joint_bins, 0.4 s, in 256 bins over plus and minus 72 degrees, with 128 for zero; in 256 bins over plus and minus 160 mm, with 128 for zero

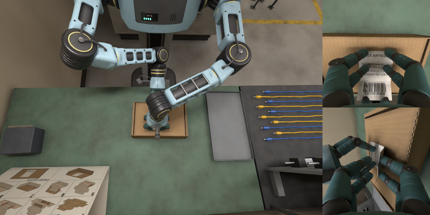R joints 96 9 -121 124 -152 96 129, 441 -15 114, 85 -3 -53, -53 2 -85, 14, tips 19 -16 131, 19 14 131, -19 13 131, -19 -15 131. L joints 83 7 -91 72 -100 84 -27, 519 -19 93, 8 0 -100, -4 -100 0, 30, tips 19 23 131, 19 -23 131, -19 -23 131, -19 23 131. Torso joints 719. Base. Camera 667 -48 795, -31 7 -95, 4 100 6

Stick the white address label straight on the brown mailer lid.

128 128 128 128 128 128 128 65 128 128 128 128 131 128 128 127 128 128 128 128 128 128 128 128 128 128 128 67 128 128 128 128 128 128 128 128 128 128 128 128 128 128 128 128
